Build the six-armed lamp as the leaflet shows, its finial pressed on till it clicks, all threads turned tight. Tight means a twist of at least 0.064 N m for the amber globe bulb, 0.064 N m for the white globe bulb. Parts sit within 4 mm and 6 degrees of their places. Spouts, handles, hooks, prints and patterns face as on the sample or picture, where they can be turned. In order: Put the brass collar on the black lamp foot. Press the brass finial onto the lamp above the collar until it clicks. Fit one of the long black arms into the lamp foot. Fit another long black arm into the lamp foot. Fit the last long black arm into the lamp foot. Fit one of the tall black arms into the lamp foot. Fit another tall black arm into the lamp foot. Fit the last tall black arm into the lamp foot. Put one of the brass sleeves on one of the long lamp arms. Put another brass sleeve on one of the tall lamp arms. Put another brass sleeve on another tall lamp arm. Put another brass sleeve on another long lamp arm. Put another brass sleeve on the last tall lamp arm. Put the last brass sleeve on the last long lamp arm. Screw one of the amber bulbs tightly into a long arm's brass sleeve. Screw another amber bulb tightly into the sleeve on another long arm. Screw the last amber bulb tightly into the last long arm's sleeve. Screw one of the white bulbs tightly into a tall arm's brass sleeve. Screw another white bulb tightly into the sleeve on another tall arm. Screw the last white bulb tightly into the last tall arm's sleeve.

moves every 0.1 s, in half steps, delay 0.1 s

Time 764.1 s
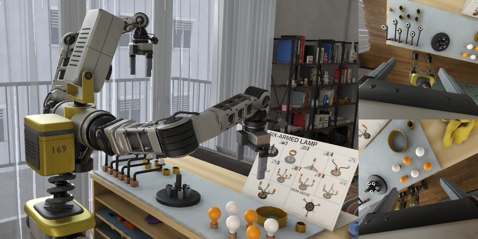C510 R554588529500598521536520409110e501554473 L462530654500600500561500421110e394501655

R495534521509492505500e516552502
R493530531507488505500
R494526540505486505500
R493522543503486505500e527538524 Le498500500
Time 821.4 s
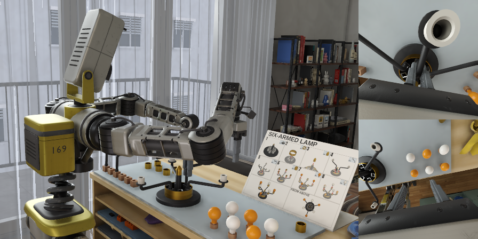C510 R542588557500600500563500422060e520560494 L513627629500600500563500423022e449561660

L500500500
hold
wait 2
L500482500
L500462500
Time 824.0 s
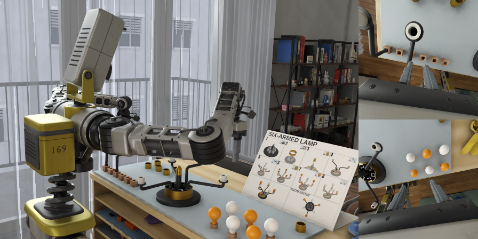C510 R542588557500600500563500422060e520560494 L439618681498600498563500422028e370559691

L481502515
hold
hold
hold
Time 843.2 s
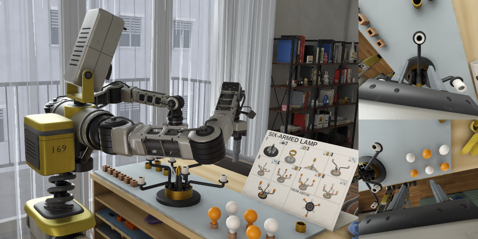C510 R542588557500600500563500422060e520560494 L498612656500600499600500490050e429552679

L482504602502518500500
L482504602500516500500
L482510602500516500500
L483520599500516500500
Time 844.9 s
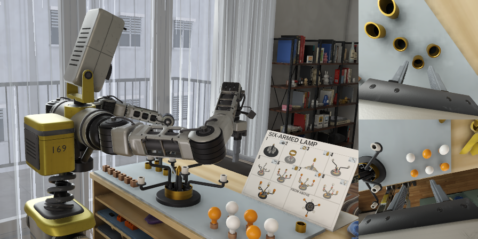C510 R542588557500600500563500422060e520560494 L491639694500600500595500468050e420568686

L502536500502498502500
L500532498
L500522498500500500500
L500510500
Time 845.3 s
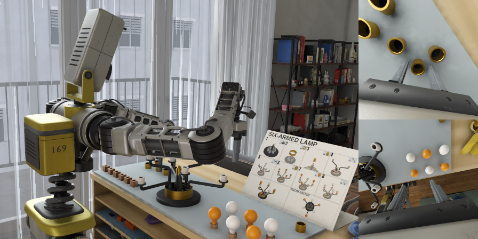C510 R542588557500600500563500422060e520560494 L491647694499600500595501469050e422572684

hold
L500500500
L500500500500500500460
L500500500500500500460
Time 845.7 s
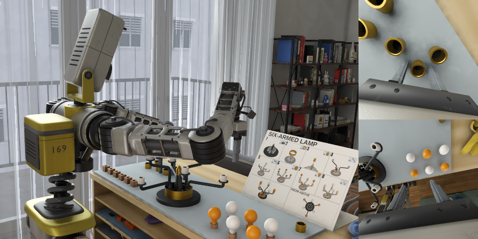C510 R542588557500600500563500422060e520560494 L491648694499600500595501469045e422573684

L500500500500500500467
hold
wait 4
L500486500e498484502
L500466498
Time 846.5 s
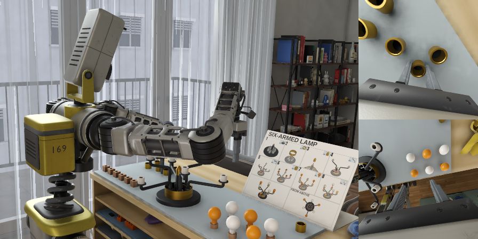C510 R542588557500600500563500422060e520560494 L491647694500600500595500469033e422571684

L502442490
L503424478
L508416463
L512420451
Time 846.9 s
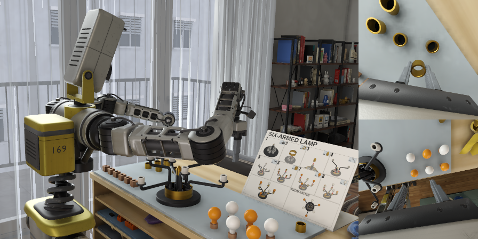C510 R542588557500600500563500422060e520560494 L491634691500600500595500469033e421566685

L513424443498500500500
L514426437
L514430437
L514438437
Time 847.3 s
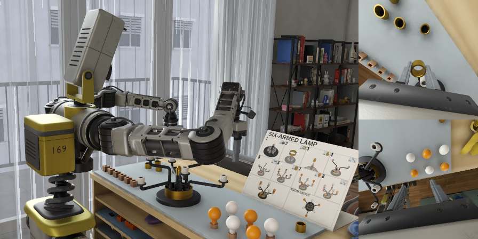C510 R542588557500600500563500422060e520560494 L494615676500600500595500469033e423555684

L512460447
L509486457
L506510475498500500500
L504524488
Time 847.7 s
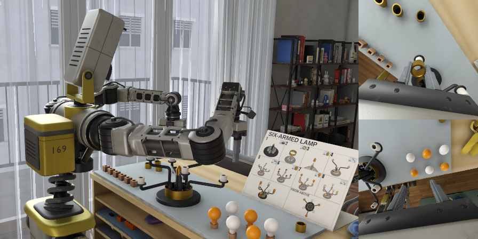C510 R542588557500600500563500422060e520560494 L496610667500600499595500469033e426553681

L500520498
L500506500
hold
hold
L500508500500502500500
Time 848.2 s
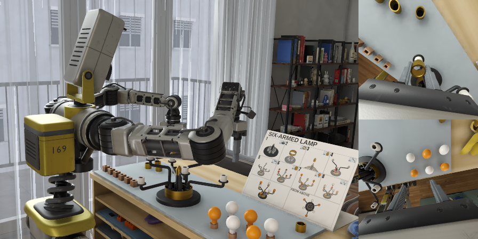C510 R542588557500600500563500422060e520560494 L497613666500600499595500469033e426554682

L502516500500502502500
L502520500
L500518498
L500520498
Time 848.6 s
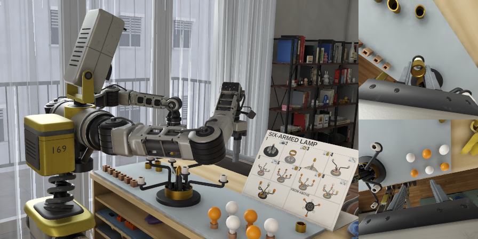C510 R542588557500600500563500422060e520560494 L497616666499600499595500468033e427556681

L500522500
L500524500
L500524500e500504500
L500514500
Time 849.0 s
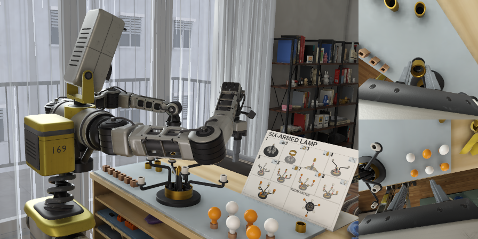C510 R542588557500600500563500422060e520560494 L497621666499600499595500468033e427558681

hold
hold
L500500500502500500511
hold
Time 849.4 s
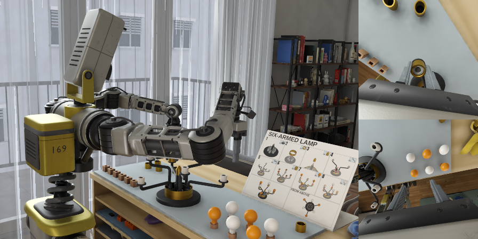C510 R542588557500600500563500422060e520560494 L497622666499600499595501468041e427558681

L500500500500500500500
hold
hold
hold
L500484500
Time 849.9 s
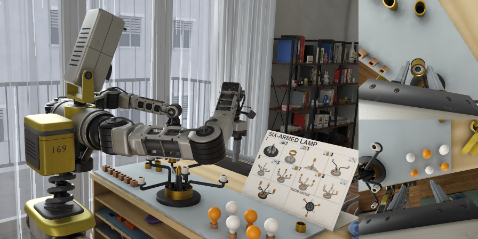C510 R542588557500600500563500422060e520560494 L497622666499600499595501468044e427558681

L500466500
L498444502
L496434510
L490456525
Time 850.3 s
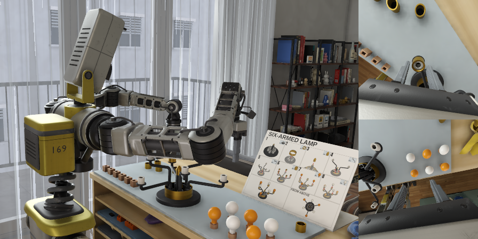C510 R542588557500600500563500422060e520560494 L497615666499600499595501468044e427555681

L483490542
L477526559
L473550571
L472560577
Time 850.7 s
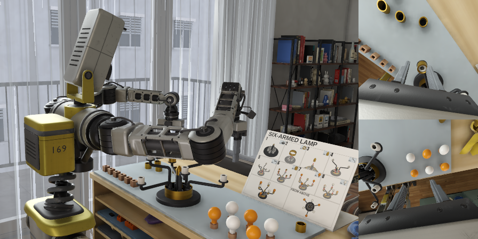C510 R542588557500600500563500422060e520560494 L493614677499600499595501468044e420555685

L470560576502500498506
L470560574
L472560575500500500500
L472560575
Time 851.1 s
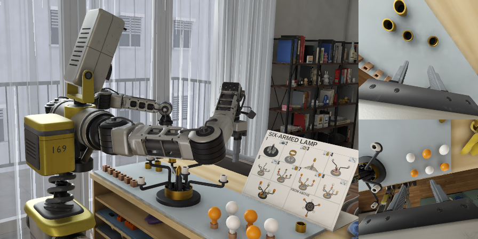C510 R542588557500600500563500422060e520560494 L487625692500600500595500468050e416561688

L473556569
L480542552
L487526532
L496510516
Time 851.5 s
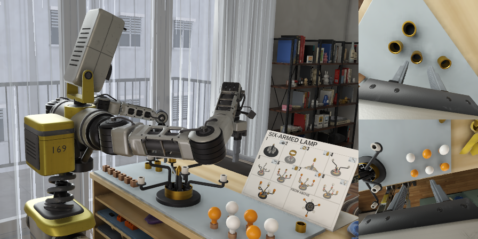C510 R542588557500600500563500422060e520560494 L481637706499600499595500468050e413567689

hold
hold
L500500498
hold
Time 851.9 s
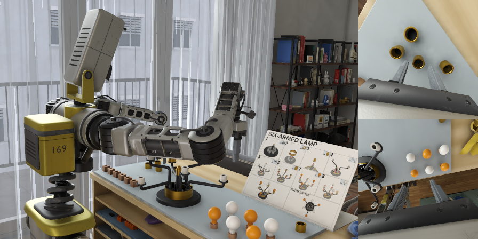C510 R542588557500600500563500422060e520560494 L481638708500600500595500468050e413568689

hold
L500510500
L500522500502500498500
L500534500
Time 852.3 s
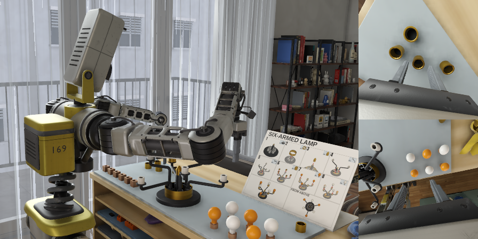C510 R542588557500600500563500422060e520560494 L481641708500600500595500468050e413569689

L502538500500498500500
L502532500e507510495
L500520500e502504498
L500508500e502500498
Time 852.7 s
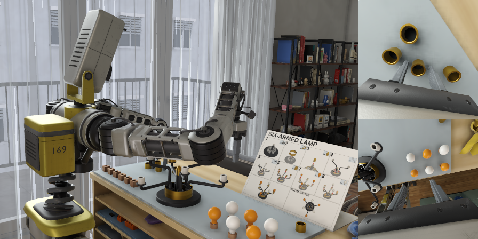C510 R542588557500600500563500422060e520561494 L481647708500600500595500469050e415572688

hold
hold
L500502500500500500460
L500500500500500500460
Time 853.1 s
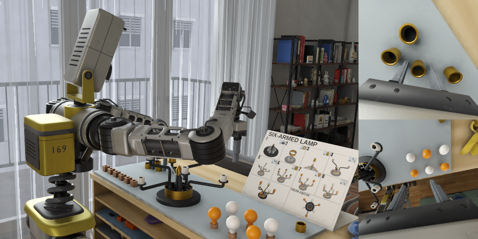C510 R542588557500600500563500422060e520560494 L481648708500600500595500469047e415572688

L500500500500500500460
L500500500500500500490
L500500500500500500490
L500500500500500500490
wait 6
L500484498
L499466494
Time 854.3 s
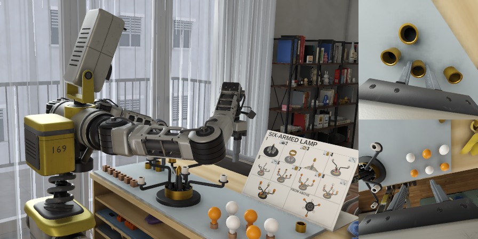C510 R542588557500600500563500422060e520560494 L481648708500600500595500469032e415572688

L498452473
L496444449
L495442428
L492446418
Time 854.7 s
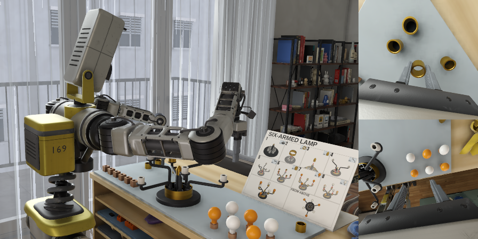C510 R542588557500600500563500422060e520560494 L480638702500600501595500469032e411566689

L493450414
L493450414
L493448412
L493448412
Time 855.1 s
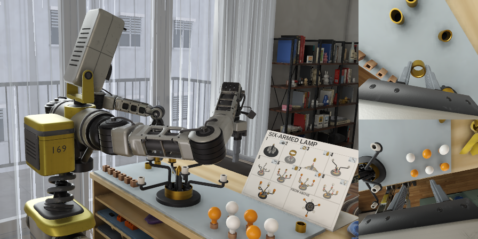C510 R542588557500600500563500422060e520560494 L479625681500600501595500469032e408558690

L493450414
L493450414
L493448414e518466489
L493448414e523462485
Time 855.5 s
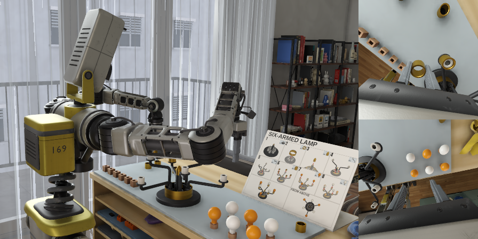C510 R542588557500600500563500422060e520560494 L477614662500600501595500469032e411552688

L493450414
L493452414
L495458416
L496470422
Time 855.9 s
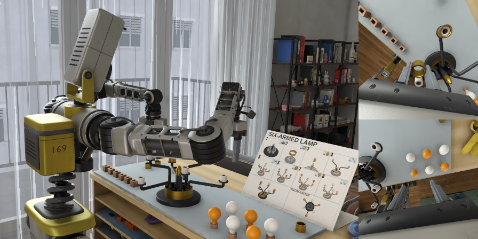C510 R542588557500600500563500422060e520560494 L476603643500600501595500469032e418545684

L496490447
L496506471
L500508490
L500504498
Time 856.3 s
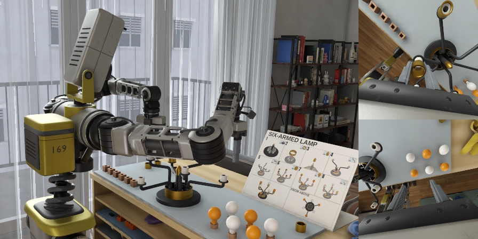C510 R542588557500600500563500422060e520560494 L475601633500600500595500469032e422543681

hold
hold
L500510500
L502518500500502500500
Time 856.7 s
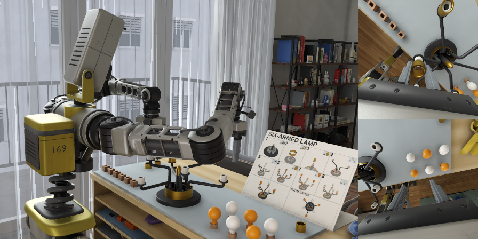C510 R542588557500600500563500422060e520560494 L475602633500600500595500469032e422544681

L502520500
L502518500
L500520500
L500524500
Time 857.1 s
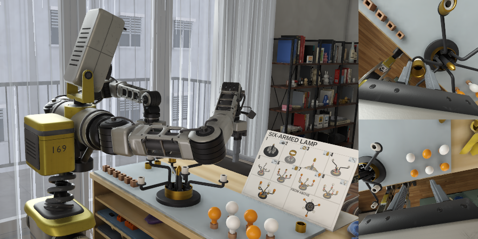C510 R542588557500600500563500422060e520560494 L475606633500600500595500468032e422546682

L500526500e502506500
L500524500
L500512500
hold
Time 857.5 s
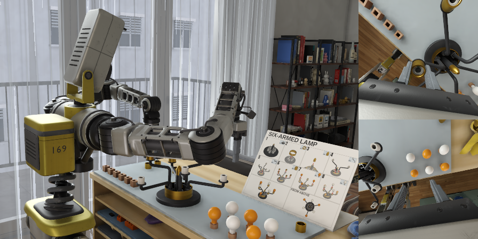C510 R542588557500600500563500422060e520560494 L475611633500600500595500468032e423548682

hold
L500502500500500500512
hold
hold
hold
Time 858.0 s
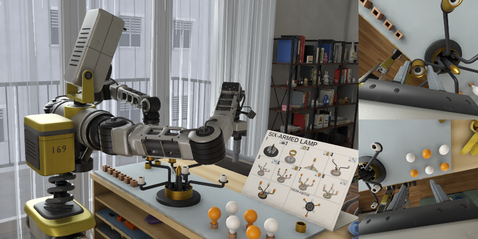C510 R542588557500600500563500422060e520560494 L475611633500600500595500468044e423548682

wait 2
L500482500
L502462502
L503448509
L505448517500502500500
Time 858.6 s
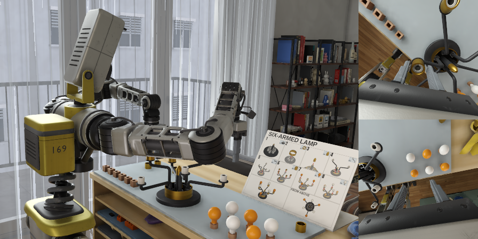C510 R542588557500600500563500422060e520560494 L475606633500600500595500468044e422545682

L516476541502504498500
L526508567506508499500
L533528586506510499500
L536532597507510497500e486518512
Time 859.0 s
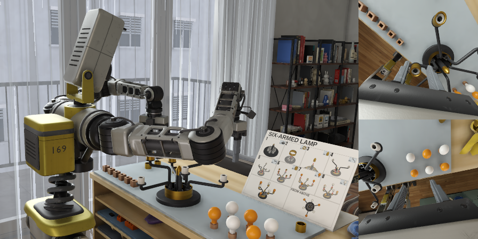C510 R542588557500600500563500422060e520560494 L479603644501600503593500464044e419547684

L537534599507510497500
L539534599507510497506
L538536597507510495500
L538536597509512495500
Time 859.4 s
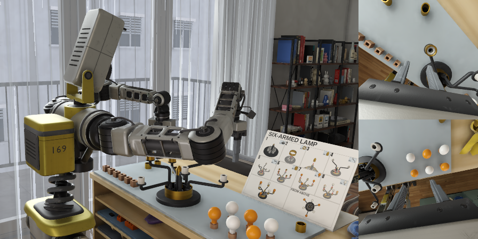C510 R542588557500600500563500422060e520560494 L488610666503600507590500457050e418552686

L537534599509512495500
L540536597507510495500
L538544593507510497500
L537552587507510497500
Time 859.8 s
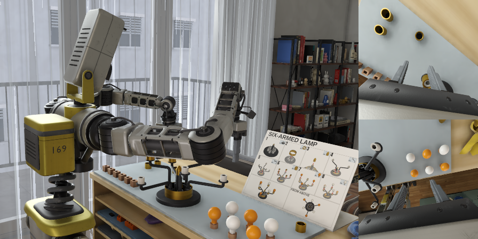C510 R542588557500600500563500422060e520560494 L495617685507599511587500450050e420556685

L530568569505508495500
L522580552505506497500
L514570528
L507548507
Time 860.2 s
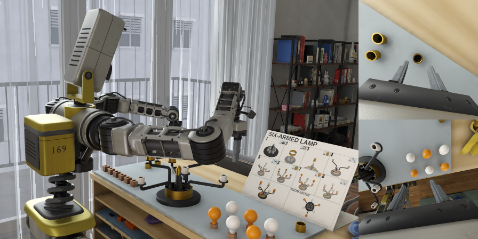C510 R542588557500600500563500422060e520560494 L501632701509599514584500445050e426565683

L502524500
L500508498500500498500
L502500498
hold
